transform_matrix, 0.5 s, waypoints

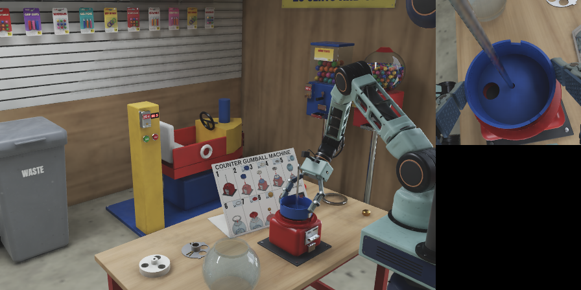R 480 -43 917, 1 69 -72, 100 0 1, 118. Base. Camera -409 1074 1604, 73 -61 -31, -64 -77 0
matrix: -0.002 1.000 0.005 0.480 0.725 -0.002 0.689 -0.043 0.689 0.005 -0.724 0.917; gripper: 0.118
base: 0.000 0.000 0.000

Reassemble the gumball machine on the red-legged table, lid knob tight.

matrix: -0.001 1.000 0.007 0.480 0.726 -0.004 0.687 -0.043 0.687 0.006 -0.726 0.899; gripper: 0.110
